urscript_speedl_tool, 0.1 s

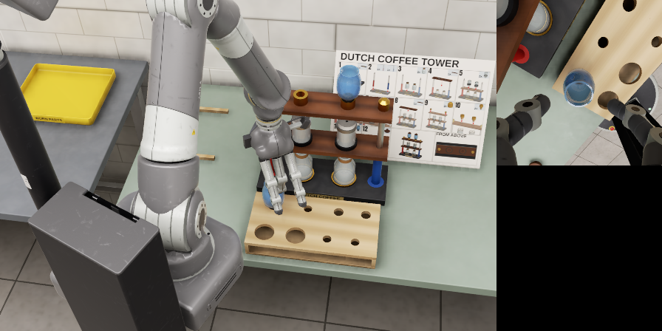R -26 1274 1141, 0 100 0, 33 0 -94, 74, tips 0 -50 176, 30 125 157, 0 48 178, -30 125 157. Base. Camera 1451, -5 74 68, 100 7 0

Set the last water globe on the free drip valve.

speedl(in_tool([0.000, 0.000, 0.083, 0.00, 0.00, 0.00]), a=5)
rq_move(139)
set_thumb([0.000, 0.054, 0.000])
set_index([0.000, 0.000, 0.000])
set_middle([0.000, -0.054, 0.000])
set_ring([0.000, 0.000, 0.000])
set_base([0.000, 0.000, 0.00])
